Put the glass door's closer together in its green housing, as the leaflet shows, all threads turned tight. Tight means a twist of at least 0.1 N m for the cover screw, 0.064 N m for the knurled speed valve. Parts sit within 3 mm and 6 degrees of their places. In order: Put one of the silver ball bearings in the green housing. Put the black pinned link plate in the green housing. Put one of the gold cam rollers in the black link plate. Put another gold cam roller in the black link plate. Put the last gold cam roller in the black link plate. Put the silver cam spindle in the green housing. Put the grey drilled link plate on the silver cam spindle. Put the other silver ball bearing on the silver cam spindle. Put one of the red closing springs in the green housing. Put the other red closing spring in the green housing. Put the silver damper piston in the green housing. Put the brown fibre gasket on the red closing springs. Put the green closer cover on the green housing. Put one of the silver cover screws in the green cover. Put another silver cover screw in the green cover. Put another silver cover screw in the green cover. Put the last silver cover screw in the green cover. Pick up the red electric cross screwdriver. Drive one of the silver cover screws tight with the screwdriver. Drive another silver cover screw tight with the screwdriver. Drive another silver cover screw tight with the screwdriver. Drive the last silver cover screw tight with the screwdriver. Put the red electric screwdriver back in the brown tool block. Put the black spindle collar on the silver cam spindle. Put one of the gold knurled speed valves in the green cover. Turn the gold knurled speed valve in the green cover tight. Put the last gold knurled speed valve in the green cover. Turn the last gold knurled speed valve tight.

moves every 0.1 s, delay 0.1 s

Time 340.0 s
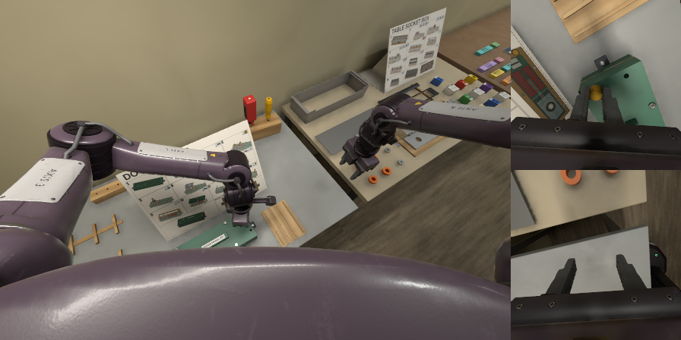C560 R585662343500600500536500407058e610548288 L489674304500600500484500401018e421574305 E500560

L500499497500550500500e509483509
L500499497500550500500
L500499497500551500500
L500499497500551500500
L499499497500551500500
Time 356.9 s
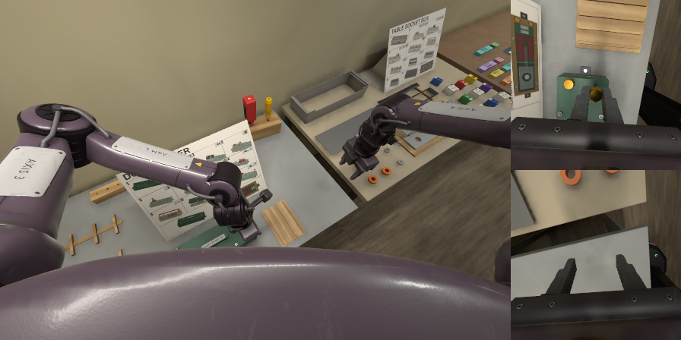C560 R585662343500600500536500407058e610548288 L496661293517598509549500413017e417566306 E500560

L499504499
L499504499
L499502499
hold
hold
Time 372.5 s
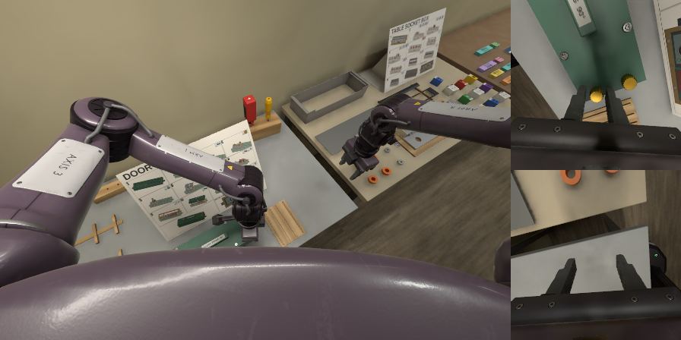C560 R585662343500600500536500407058e610548288 L495673293500600499487501599028e433566310 E500560

L499499499500449501500
L499500499501449500500
L499500499501450500500
L499500499500450500500
L499499499500449500500
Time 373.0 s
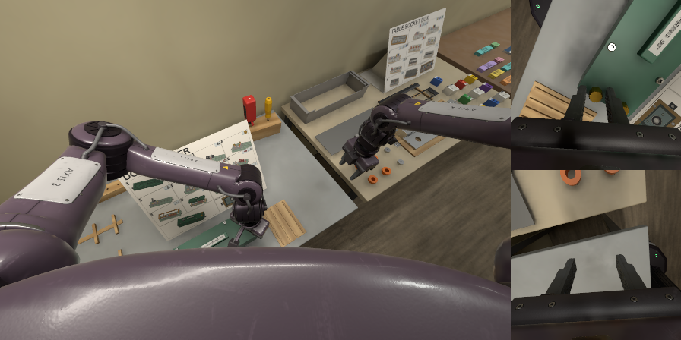C560 R585662343500600500536500407058e610548288 L495673293500600500411500545028e428575306 E500560

L499499499500449500500
L500500499500450500500e498509495
L499500499500450500500e502501500
L500499499500450500500e501500500
L500499499500450500500e502500500
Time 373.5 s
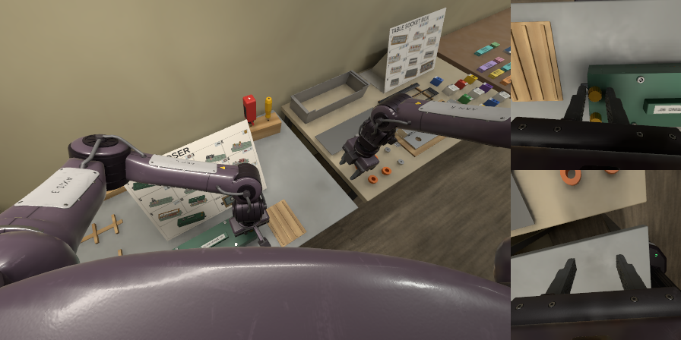C560 R585662344500600500536500407058e610548288 L495673293500600500412500452028e425581303 E500560

L499500499500449501500e501501500
L498500499500449500500e501498501
L499499499500450500500e500500500
L499499499500449500500e501500500
L499500499500449500500e501500500
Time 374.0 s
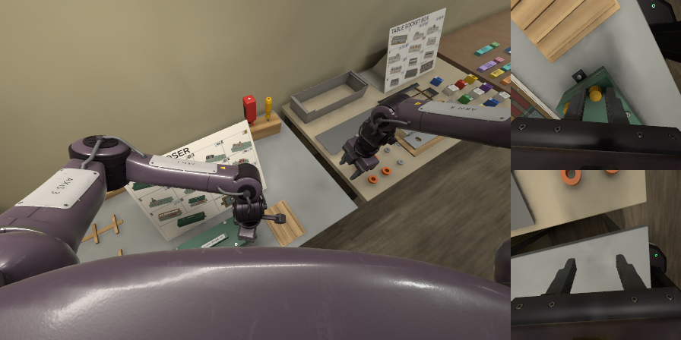C560 R585662343500600500536500407058e610548288 L495673293500600500491500400028e425581303 E500560

L499499499500450500500e501499501
L499499499500450500500e501501500
L499499499500449500500e501500500
L499500499500453500500
L499500499500471500500
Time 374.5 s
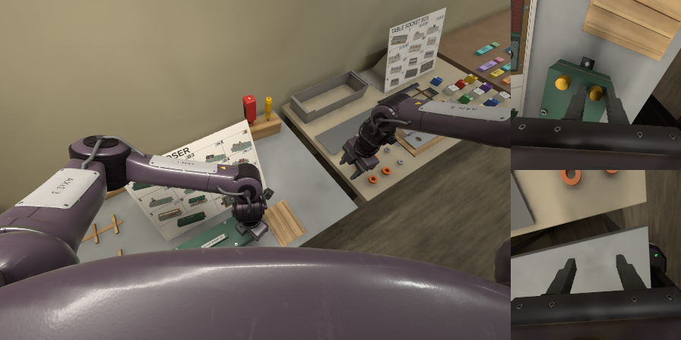C560 R585662343500600500536500407058e610548288 L495673293500600500577500436028e425581303 E500560

L498500498500490500500
hold
L499499499500500500472
hold
L500500499
hold
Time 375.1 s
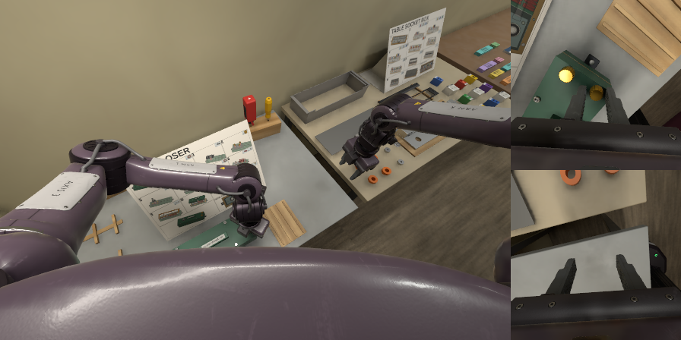C560 R585662343500600500536500407058e610548288 L495673293500600500587500450028e425583301 E500560

hold
hold
L499499499500504500500e501495503
L499499499500522500500e503491506
L499499499500541500500
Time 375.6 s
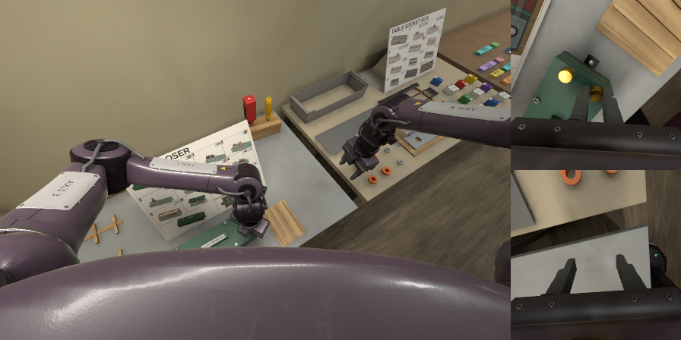C560 R585662343500600500536500407058e610548288 L495674293500600500585500448018e425582302 E500560

L499499499500549500500
L499499498500550500500e507485509
L499499498500551500500
L499499498500551500500
L499499498500550500500e509483509
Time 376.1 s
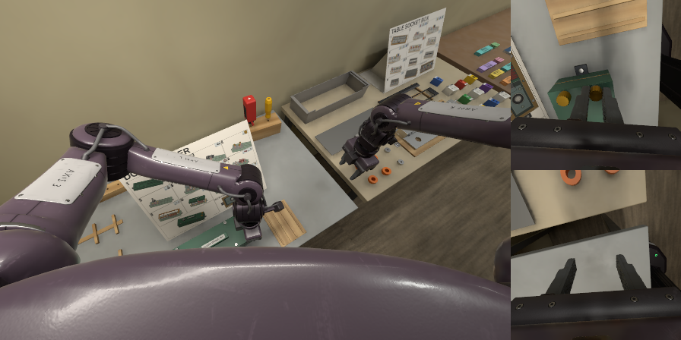C560 R585662343500600500536500407058e610548288 L495674293500600500513500401018e428575306 E500560

L499499498500550500500
L499499498500551500500
L499499498500551500500
L499499498500550500500e512481507
L499499497500550500500
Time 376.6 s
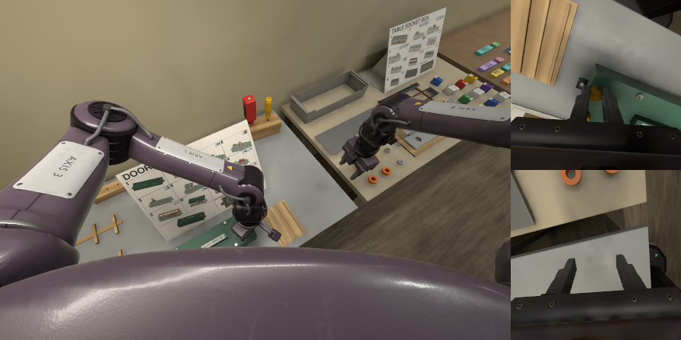C560 R585662343500600500536500407058e610548288 L495673293500600500425500433018e433567310 E500560

L499499497500551500500
L499499497499551500500
L499499497500551500500
L499499497500550500500e509490502
L498499497500551500500e503498500
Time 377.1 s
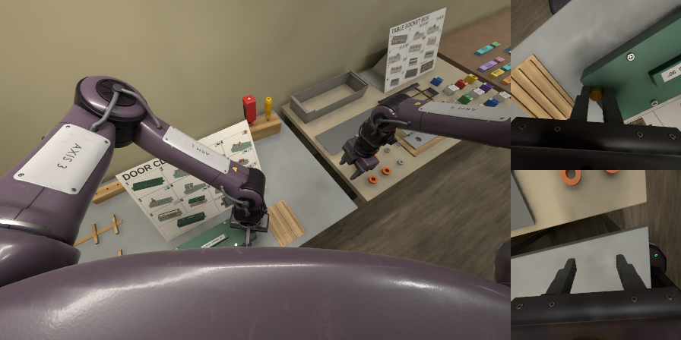C560 R584662343500600500536500407058e610548288 L495674293500600500403500524018e440557312 E500560

L498499497500551500500e499500500
L498499497499550500500e499500500
L498499498500551500500e499500500
L498499498500551500500e502499500
L498499498500550500500e500500500
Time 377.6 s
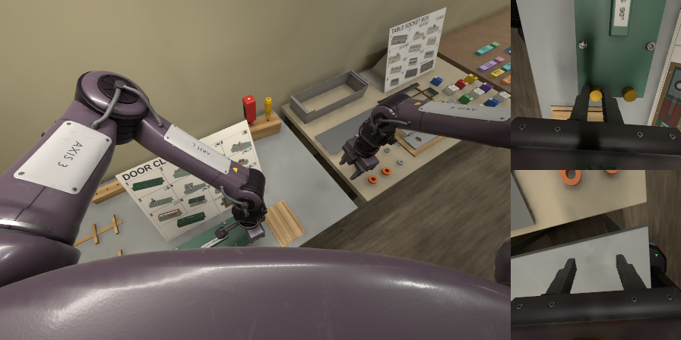C560 R584662343500600500536500407058e610548288 L495674293500600500465500594018e441556313 E500560

L498499498500550500500e499503499
L498499498500551501500e502500500
L498498498500551500500e500499500
L498498498500547500500e502498500
L498498498500529501500
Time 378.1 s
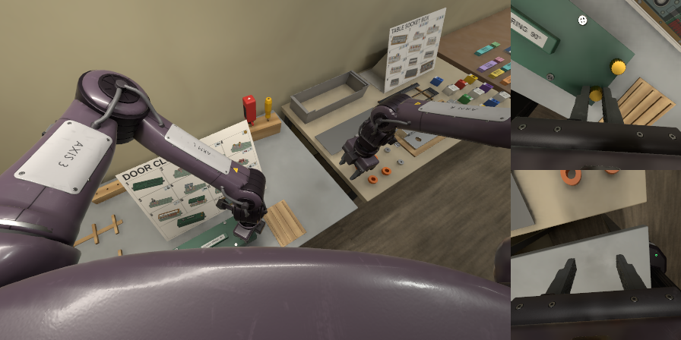C560 R584662343500600500536500407058e610548288 L495674293501600500558500581018e441556313 E500560

hold
L498498499500501500500
hold
hold
L498498499500499500510
hold
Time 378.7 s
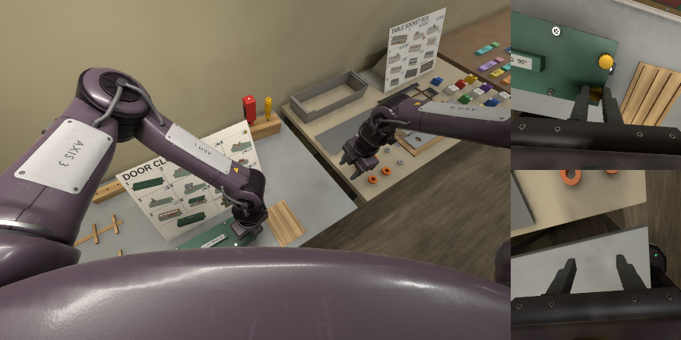C560 R584662343500600500536500407058e610548288 L495674293500600500577500563018e442555313 E500560

hold
hold
hold
hold
L500500499500496500500
L500500499500478500500
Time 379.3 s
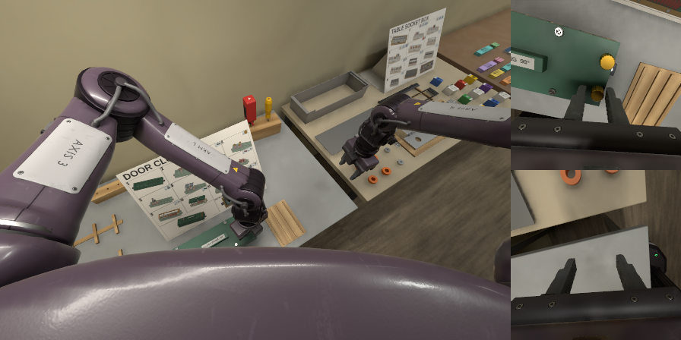C560 R585662343500600500536500407058e610548288 L495673293500600500577500564028e442555313 E500560

L499500499500459500500
L499500499500451500500
L499499499501450500500
L499499499500449500500
L499500499500449500500
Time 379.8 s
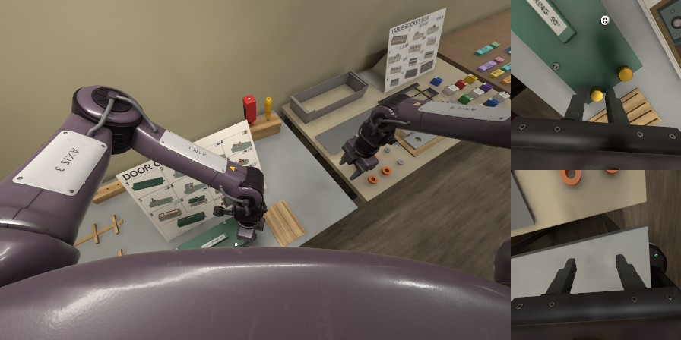C560 R584662343500600500536500407058e610548288 L495673293500600500517500599028e436563311 E500560

L499500499500450501500
L499500499500450500500
L499500499500449500500
L499499499500449500500e494513494
L499499499500450500500
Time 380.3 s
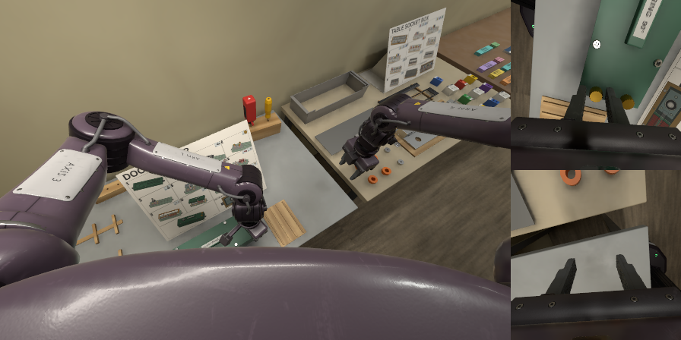C560 R585662343500600500536500407058e610548288 L495674293500600499427501569028e429573307 E500560

L499500499500450500500
L499500499500450501500
L499499499500449501500
L499499498500449500500e497509494
L499500499501450500500e500502499
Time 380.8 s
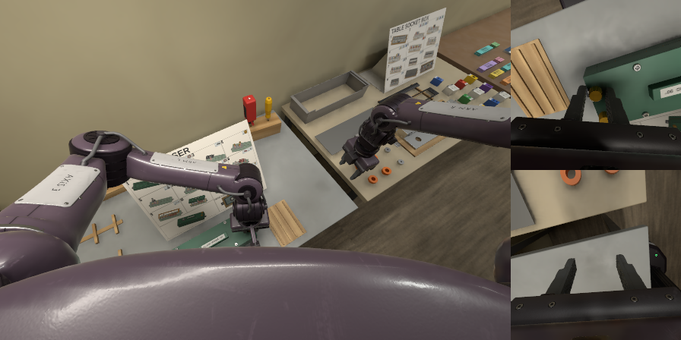C560 R585662343500600500536500407058e610548288 L495673293500600499402500479028e426580303 E500560

L500500499501450500500e501501500
L500499499500449500500e501499500
L499499499500449500500e500500500
L499500499500450500500e501499501
L499500499500450500500e500501500
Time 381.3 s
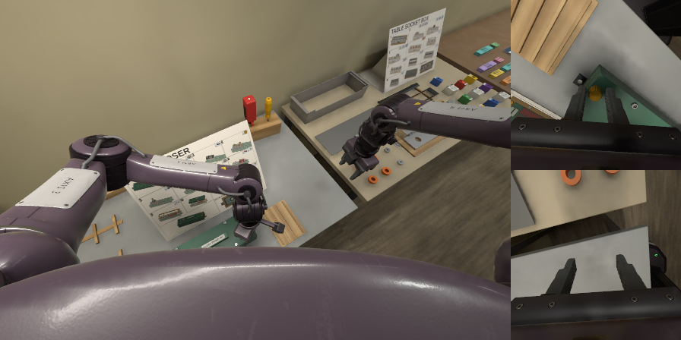C560 R585662344500600500536500407058e610548288 L495673293500600500463500407028e425581303 E500560

L499499499500450500500e501499500
L499499499500449500500e500500500
L499499499500449500500e501499501
L499500499500449500500
L499500499500453500500e497508494
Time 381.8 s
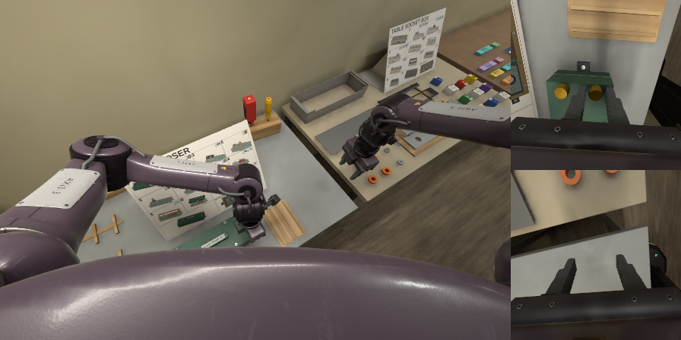C560 R585662343500600500536500407058e610548288 L495673293500600500556500417028e425581303 E500560

L498500498500471500500
hold
L499499499500499500500
L499499500500500500472
hold
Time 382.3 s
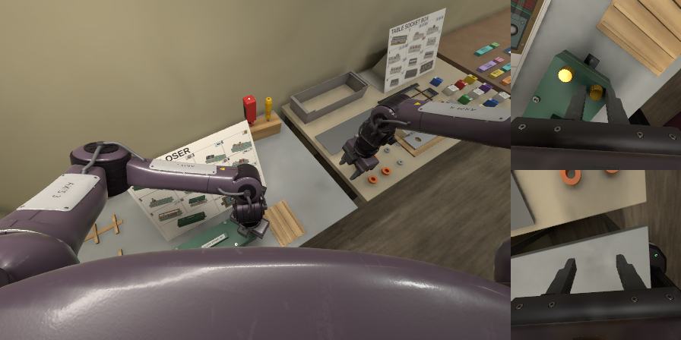C560 R585662344500600500536500407058e610549288 L495674293500600500586500450028e425584301 E500560

L499500499
hold
hold
hold
L499499499500504500500
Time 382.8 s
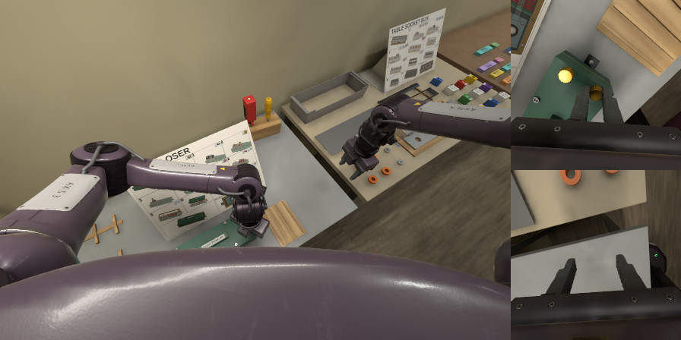C560 R585662343500600500536500407058e610549288 L495674293500600500586500450018e425584301 E500560

L499499499500522500500
L499499499500541500500
L499499499500549500500e505486510
L499499499500550500500
L499499498500550500500
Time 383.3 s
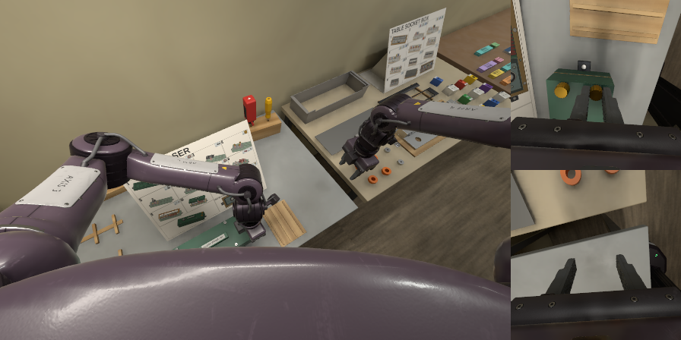C560 R585662344500600500536500407058e610548288 L495673293500600500541500409018e426580304 E500560

L499499498500550500500e507484509
L500499498500551500500
L500499498500551500500
L500499498500550500500e509483508
L499499498500550500500
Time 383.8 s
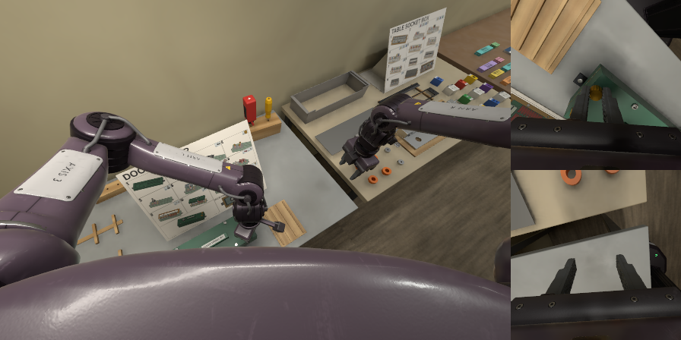C560 R585662343500600500536500407058e610548288 L495673293500600500448500415018e430572308 E500560

L499499497500551500500
L499499497500551500500
L499499497499551500500e514482506
L499499497499551500500
L499499497500551500500
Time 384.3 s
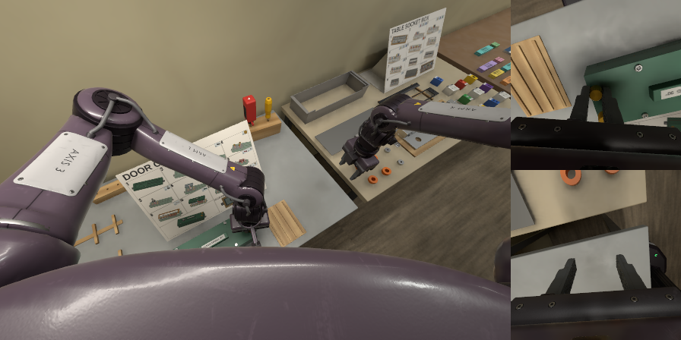C560 R584662343500600500536500407058e610548288 L495674293500600500400500495018e436563311 E500560

L499499497500550500500
L498499497500550500500e506491502
L498499497500551500500e499500500
L498499497500551500500e500500500
L498499497500551500500e501499500
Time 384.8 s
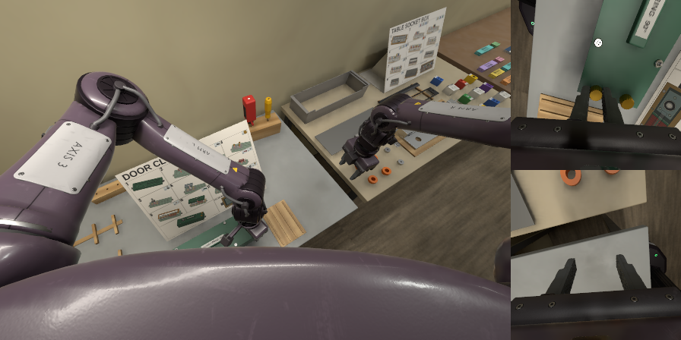C560 R584662343500600500536500407058e610548288 L495674293500600500440500580018e440557312 E500560

L498499498500551500500e499500500
L499499498500551500500e500500500
L500499498500551500500e501500500
L501499498499551500500e499501500
L501499497499551500500e503499500
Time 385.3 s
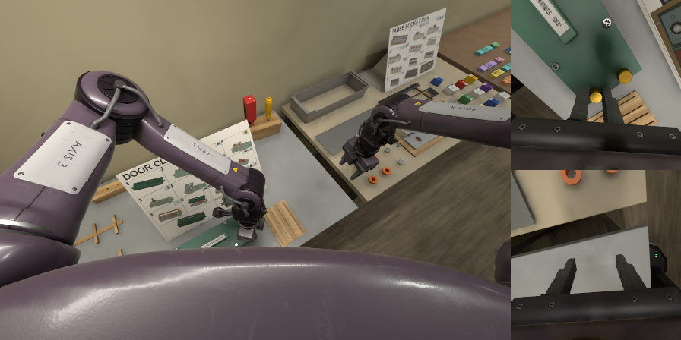C560 R585662343500600500536500407058e610548288 L495674293500600500532500595018e441556313 E500560

L499499497500548500500e500500500
L498499498500530500500
L498499498500510500500
L498499498500502500500
Le498504499
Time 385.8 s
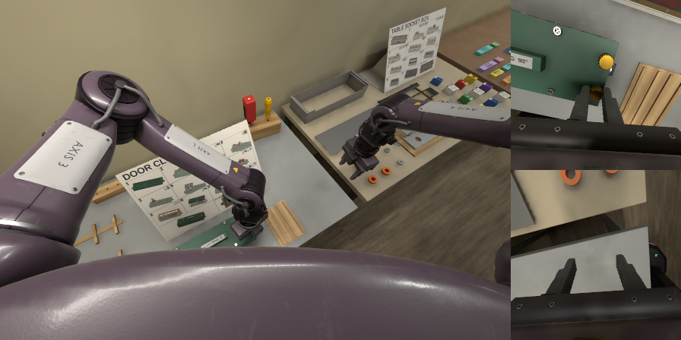C560 R584662343500600500536500407058e610548288 L495674293500600500577500564018e441556313 E500560

hold
hold
L498499498500500500510
L498499498500500500508
hold
hold
